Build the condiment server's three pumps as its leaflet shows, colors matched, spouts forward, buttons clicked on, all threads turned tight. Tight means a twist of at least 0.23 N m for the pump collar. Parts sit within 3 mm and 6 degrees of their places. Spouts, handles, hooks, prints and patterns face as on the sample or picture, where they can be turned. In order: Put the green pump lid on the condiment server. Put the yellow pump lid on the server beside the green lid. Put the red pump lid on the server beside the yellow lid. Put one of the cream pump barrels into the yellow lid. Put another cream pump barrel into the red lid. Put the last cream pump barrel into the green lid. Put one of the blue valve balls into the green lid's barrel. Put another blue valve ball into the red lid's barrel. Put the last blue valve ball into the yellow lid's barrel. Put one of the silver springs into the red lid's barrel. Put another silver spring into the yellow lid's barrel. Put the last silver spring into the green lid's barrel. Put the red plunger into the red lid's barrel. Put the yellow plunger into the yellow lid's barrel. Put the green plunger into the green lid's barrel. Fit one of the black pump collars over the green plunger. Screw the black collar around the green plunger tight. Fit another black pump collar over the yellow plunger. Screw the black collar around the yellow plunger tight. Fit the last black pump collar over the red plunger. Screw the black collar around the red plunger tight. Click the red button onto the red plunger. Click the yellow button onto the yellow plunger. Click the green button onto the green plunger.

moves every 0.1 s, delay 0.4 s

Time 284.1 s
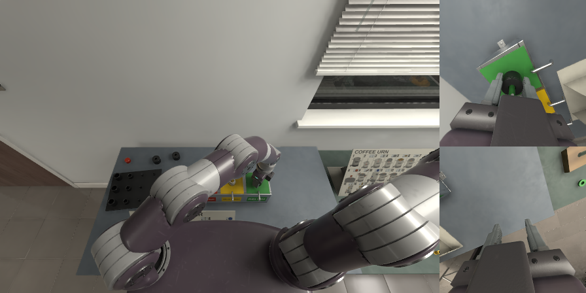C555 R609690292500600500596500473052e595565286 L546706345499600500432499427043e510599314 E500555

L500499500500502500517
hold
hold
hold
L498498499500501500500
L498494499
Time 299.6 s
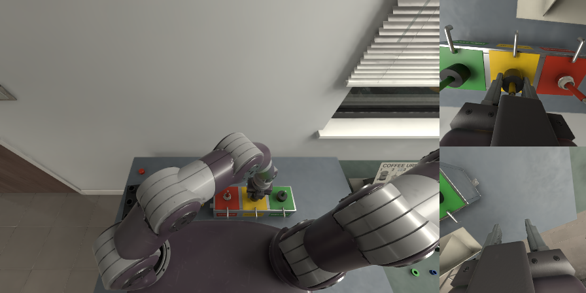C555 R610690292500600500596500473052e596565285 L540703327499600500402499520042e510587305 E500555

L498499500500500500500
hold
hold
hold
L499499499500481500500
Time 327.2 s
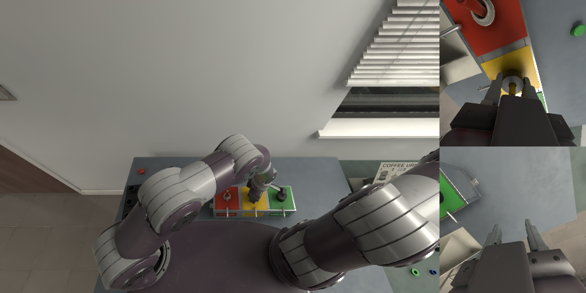C555 R609690292500600500596500473052e596565285 L540705327500600500560500580042e510589305 E500555

L500500499499552500500
L501500499499552500500
L501500499500551500500
L501500499500548499500
L501500499500543499500
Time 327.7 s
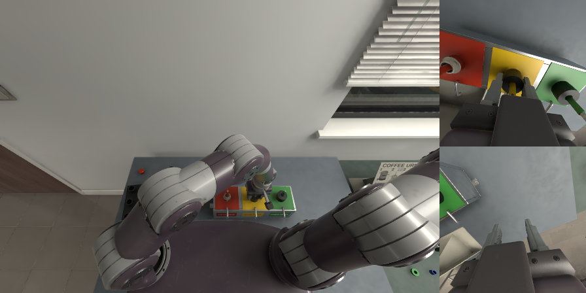C555 R610690292500600500596500473052e596565285 L540706327500600500600500499042e510589305 E500555

L501500498500540499500
L501500498500539499500
L502500498499534499500
L501500498500527500500
L501500498500516500500
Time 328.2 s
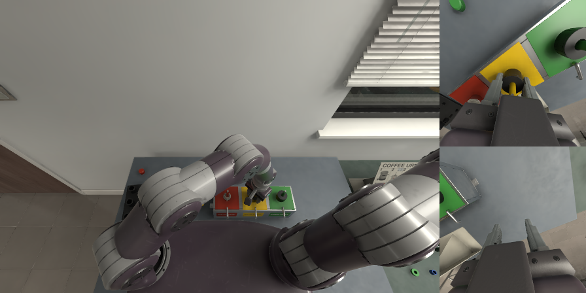C555 R610690292500600500596500473052e596565285 L540706327500600500563500422042e511589305 E500555

hold
hold
L499499499500500500500
hold
hold
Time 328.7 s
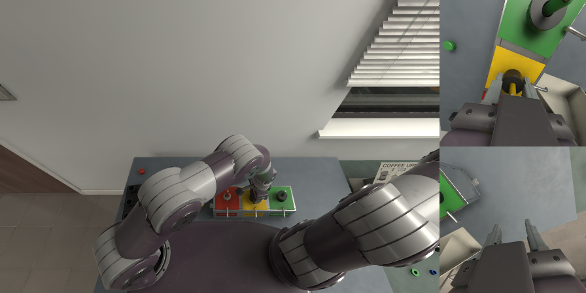C555 R610690292500600500596500473052e596565285 L540706327500600500517500402043e510589305 E500555

hold
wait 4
L499499499500500500517
hold
hold
hold
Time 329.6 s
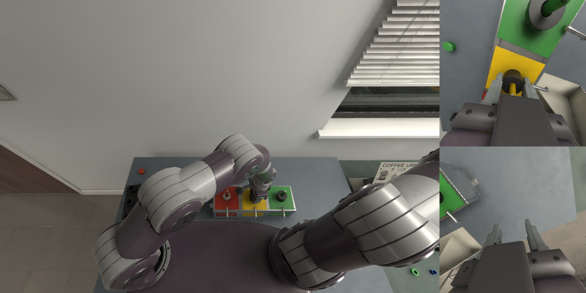C555 R609690292500600500596500473052e595565285 L540706327500600500517500401042e510589305 E500555

hold
L499496499500501500500
L500490498500502499500
L500479498500502499500
L500466498
L499459499
L497458500
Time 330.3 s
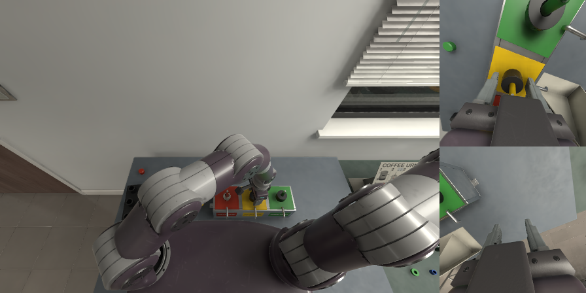C555 R609690292500600500596500473052e595565286 L540705327500600500517500401059e510589305 E500555

L490467505500497501500
L480479512500493501500
L469493519499489500500
L460505524499486500500
L456513527500484500500
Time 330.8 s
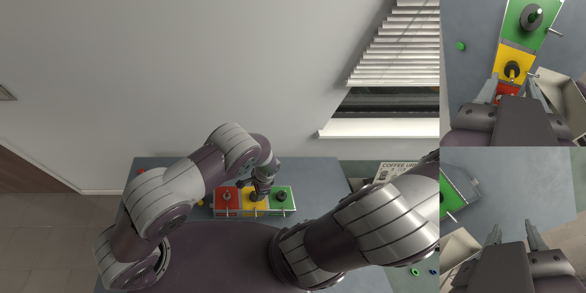C555 R609691292500600500596500473052e595565286 L540688327501600500515500401059e506575302 E500555

L455517527501484501500
L455518526501484501500
L454518526500484501500
L455518526500484500500
L455518527501484500500
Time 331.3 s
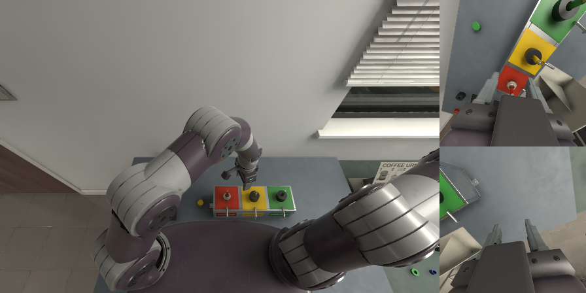C555 R609690292500600500596500473052e595565286 L523686338501600499535499406059e496571309 E500555

L455518527501484501500
L454518526501484501500
L453518525501484501500
L453518523501484501500
L453518521501484500500
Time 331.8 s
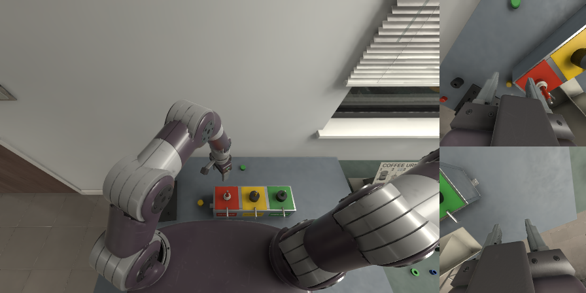C555 R609690292500600500596500473052e596565285 L500696352501600499561499421059e483578322 E500555

L451518520501484500500
L450518518501484501500
L449518515501484501500
L448519512501484501500
L448519509501484501500
